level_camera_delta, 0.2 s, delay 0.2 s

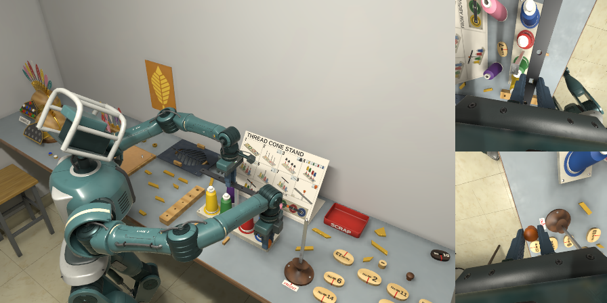R 116 988 857, 0 100 -1, 58 0 81, 25. L -8 928 1108, 0 100 0, -58 1 -81, 21. Base. Camera 1204, -1 58 82, 100 2 0

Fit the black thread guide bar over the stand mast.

R500500500500500500475 L502500505500501500479 B500500500
